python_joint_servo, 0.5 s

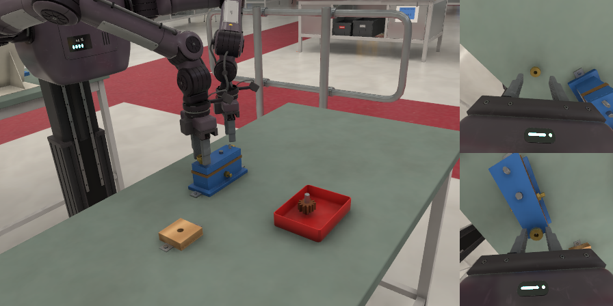R joints 103 -9 -125 76 -57 21 -80, 477 76 98, 0 0 -100, 98 -22 0, 37. L joints 95 68 -121 119 -67 -11 14, 365 293 63, 0 0 -100, 82 -57 0, 54. Torso joints 830. Base. Camera 1230 -542 552, -66 63 -42, 71 70 -6
right.servo_j([1.803, -0.165, -2.178, 1.318, -0.988, 0.373, -1.394])
right.gripper.move(0.037)
left.servo_j([1.666, 1.189, -2.103, 2.085, -1.161, -0.186, 0.246])
left.gripper.move(0.054)
torso.move(0.830)
base.move(0.000, 0.000, 0.000)

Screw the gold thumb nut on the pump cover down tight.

right.servo_j([1.826, -0.181, -2.209, 1.323, -0.955, 0.399, -2.456])
left.servo_j([1.667, 1.191, -2.103, 2.086, -1.162, -0.185, 0.245])
